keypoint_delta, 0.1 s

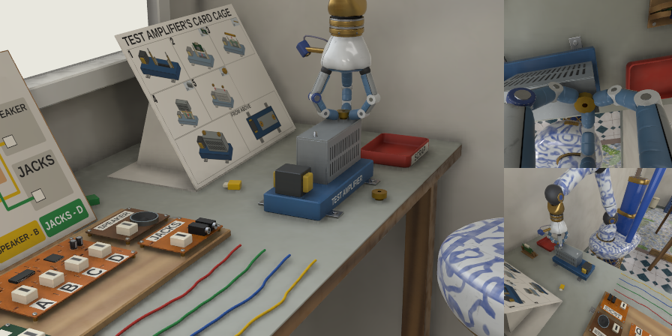R 157 393 1441, 0 100 0, 93 0 37, 19, tips 0 -22 133, 13 9 133, -14 8 132. Camera 503, -1 32 95, 100 2 0

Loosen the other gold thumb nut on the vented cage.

R498499501523500496478500505t500508496i492493493m510494493
